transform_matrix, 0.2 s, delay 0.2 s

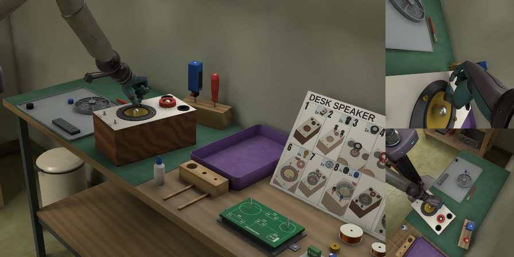R 560 -178 133, 27 -27 -93, 79 62 5, 5, tips 18 33 106, 18 61 108, 7 44 71, -10 41 64, -22 40 58. Base. Camera -424 -1495 821, 62 66 -43, 73 -68 1
matrix: -0.557 0.786 0.266 0.560 0.740 0.616 -0.269 -0.178 -0.376 0.047 -0.926 0.133; gripper: 0.005; thumb: 0.018 0.033 0.106; index: 0.018 0.061 0.108; middle: 0.007 0.044 0.071; ring: -0.010 0.041 0.064; little: -0.022 0.040 0.058
base: 0.000 0.000 0.000

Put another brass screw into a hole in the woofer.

matrix: -0.557 0.786 0.266 0.560 0.740 0.616 -0.269 -0.178 -0.376 0.047 -0.926 0.137; thumb: 0.018 0.032 0.106; middle: 0.007 0.044 0.074; ring: -0.010 0.041 0.066; little: -0.021 0.039 0.060
